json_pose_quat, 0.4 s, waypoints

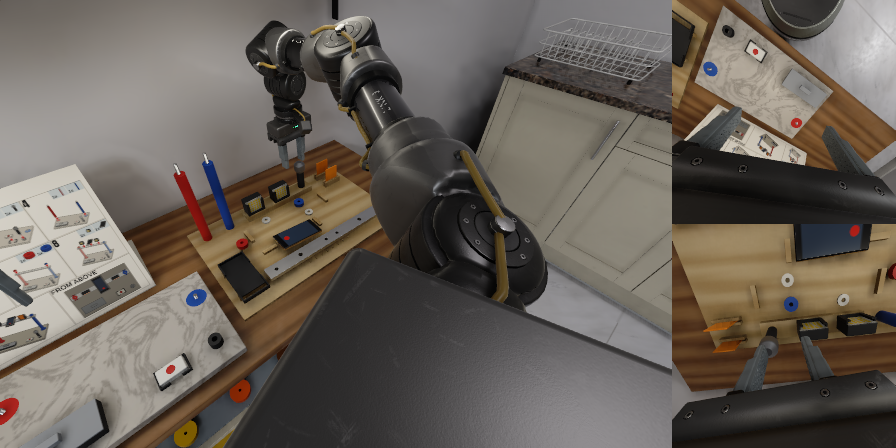R 528 -654 140, 1 1 -100, 27 96 1, 46. L 527 -7 285, 0 0 -100, 0 100 0, 110. Base. Head -62 45. Camera 88 -72 614, 33 -62 -71, -88 -47 0
{"right": {"position": [0.528, -0.654, 0.140], "rotation": [0.003, 0.134, 0.991, 0.005], "gripper": 0.046}, "left": {"position": [0.527, -0.007, 0.285], "rotation": [0.000, 0.000, 1.000, 0.000], "gripper": 0.110}, "base": [0.000, 0.000, 0.000], "head": [-1.086, 0.791]}

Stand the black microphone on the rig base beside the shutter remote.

{"right": {"position": [0.531, -0.684, 0.145], "rotation": [0.001, 0.190, 0.982, 0.001]}, "left": {"position": [0.528, -0.007, 0.285]}, "head": [-1.085, 0.791]}
